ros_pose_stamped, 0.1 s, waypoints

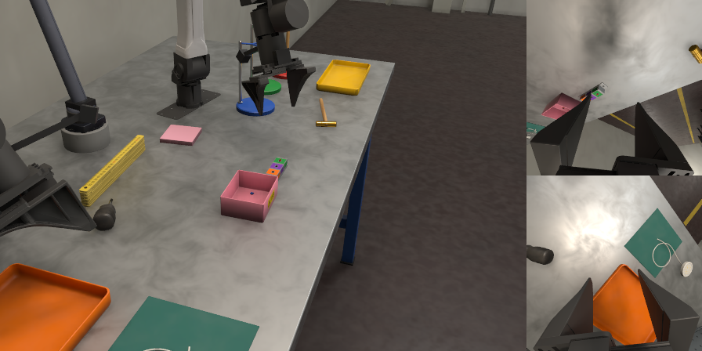R 340 -320 918, 44 16 -89, 85 -40 34, 75. L 370 194 904, 34 -13 -93, 59 80 10, 73. Camera 839 -708 1340, -41 75 -51, 87 49 2
right_pose: {position: {x: 0.3398, y: -0.3201, z: 0.9181}, orientation: {x: 0.805, y: 0.543, z: 0.233, w: 0.057}}
right_gripper: {position: 0.0750}
left_pose: {position: {x: 0.3699, y: 0.1944, z: 0.9040}, orientation: {x: 0.314, y: 0.931, z: -0.007, w: 0.188}}
left_gripper: {position: 0.0733}

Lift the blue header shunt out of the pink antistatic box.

left_pose: {position: {x: 0.3763, y: 0.1741, z: 0.9020}, orientation: {x: 0.368, y: 0.914, z: -0.010, w: 0.173}}
left_gripper: {position: 0.0491}
